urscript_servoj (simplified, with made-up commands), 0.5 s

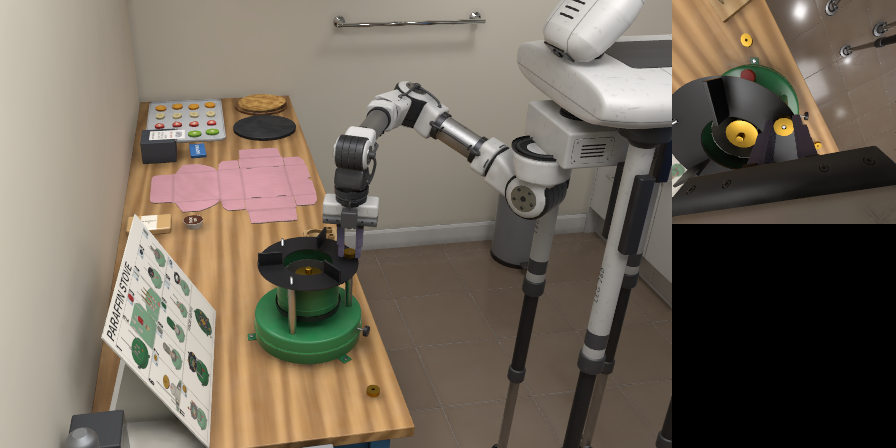R joints 53 109 -80 113 -69 91 -11, 669 52 982, 0 0 -100, -95 30 0, 24. Torso joints 582. Base. Camera 953 1335 1768, -17 -86 -48, -98 19 1
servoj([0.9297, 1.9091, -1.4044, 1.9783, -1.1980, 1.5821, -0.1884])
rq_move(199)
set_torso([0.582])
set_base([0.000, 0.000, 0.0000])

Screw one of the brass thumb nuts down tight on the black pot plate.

servoj([0.9283, 1.9134, -1.4148, 1.9746, -1.1970, 1.5745, 1.0006])
rq_move(255)
